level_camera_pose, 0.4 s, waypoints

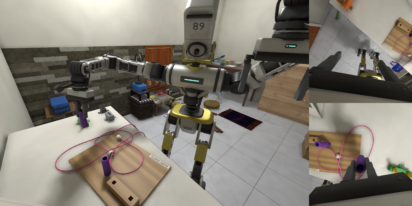R -330 331 552, -6 98 -17, -94 1 35, 27. L 294 117 331, 0 100 0, -90 0 43, 110. Base. Camera 526, 1 43 90, 100 -2 0
R418583388494598483406501535027 L574529333500600500410500543110 B500500500

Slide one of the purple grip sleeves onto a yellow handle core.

R399579420494598483406500535000
